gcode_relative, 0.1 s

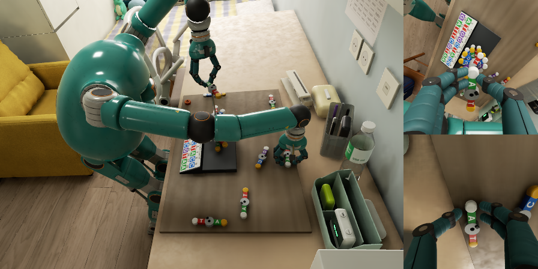R 680 -223 780, -2 7 -100, -99 14 3, 30, tips 0 -24 146, 12 23 146, -12 23 146. L 400 -82 1060, 0 -12 -99, 89 46 -5, 10, tips 0 17 146, 12 -11 146, -12 -10 146. Base. Camera 498 -884 1588, -13 71 -69, 99 6 -13

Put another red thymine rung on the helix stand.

T1 G91 G1 X0.0 Y0.0 Z0.0 A0.0 B0.0 C0.0 S29.9
T2 G91 G1 X0.1 Y-0.2 Z-0.8 A0.0 B0.0 C0.0 S0.0
